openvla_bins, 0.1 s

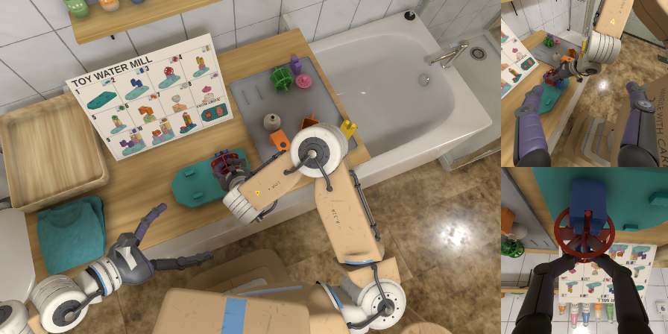R -72 -10 966, -31 -39 87, -90 41 -13, 5, tips 0 -11 145, 0 11 146. L -138 130 659, 67 -34 66, 70 58 -42, 126, tips 0 75 146, 0 -74 147. Base. Camera 1880, 0 -32 -95

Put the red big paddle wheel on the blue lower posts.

128 128 128 128 128 128 24 128 128 128 128 128 128 128 128 128 128 128 128 255 128 128 128 128 128 128 128 128 128
